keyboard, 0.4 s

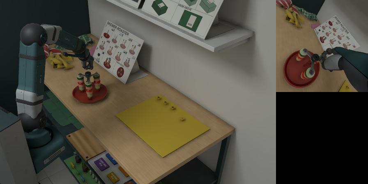R -280 898 1471, -3 100 -8, 34 9 94, 0, tips 33 78 94, 29 110 121, 5 40 64. Base. Camera 1081, 0 57 82, 100 0 0

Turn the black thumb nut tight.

> d1 f22 s18 k2 e1 j1
